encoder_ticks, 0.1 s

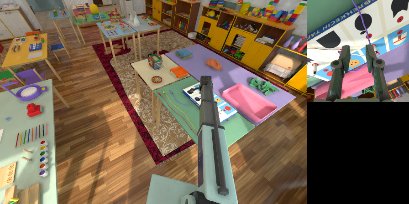R joints 2 85 153 144 -9 -64 71, 881 -59 164, 34 -15 -93, 89 35 27, 28. Torso joints 696. Base. Camera 31 187 944, 64 15 -75, 22 -98 0
2070,3010,153,144,1946,1317,2859,28,696,0,0,2048

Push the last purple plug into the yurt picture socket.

2063,3009,163,154,2038,1299,2937,28,696,0,0,2048
